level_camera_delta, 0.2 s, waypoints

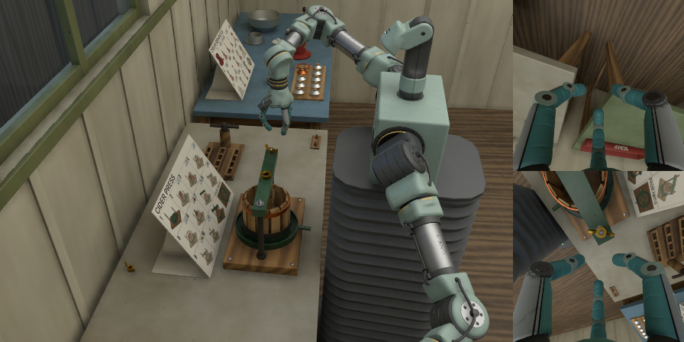R 55 871 1417, 2 100 -2, -39 2 92, 48, tips 0 -32 146, 28 16 147, -28 16 147. L 128 1105 464, -24 97 -1, 67 16 -72, 44, tips 0 30 146, 26 -15 147, -26 -15 146. Base. Camera 1926, -1 60 80, 100 2 0

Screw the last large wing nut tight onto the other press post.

R500500500500500500501t500500500i501500500m500500500 L500500500500500500501t500500500i500500500m500500500 B488514464
